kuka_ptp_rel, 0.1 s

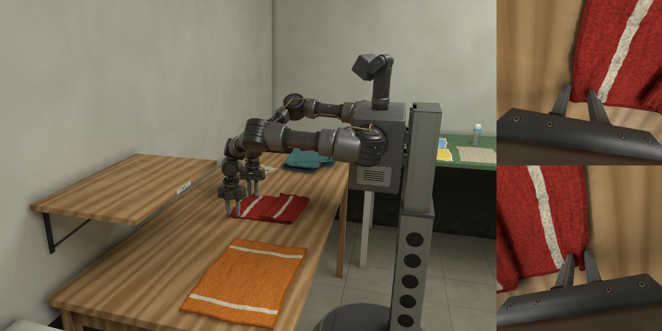R joints 97 8 -127 72 -50 23 -111, 597 -104 16, -5 15 -99, 100 1 -5, 19. L joints 96 4 -126 66 -59 22 66, 607 120 15, -4 -1 -100, -100 -2 4, 32. Torso joints 694. Base. Camera -25 1668 765, 32 -89 -31, -94 -34 -2

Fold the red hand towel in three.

R: PTP_REL {A1 0.02, A2 -0.01, A3 0.05, A4 0.14, A5 -0.12, A6 0.05, A7 0.13}
R: GRIP(12.4)
L: PTP_REL {A1 0.03, A2 0.21, A3 0.13, A4 0.44, A5 0.01, A6 -0.25, A7 0.17}
L: GRIP(26.9)
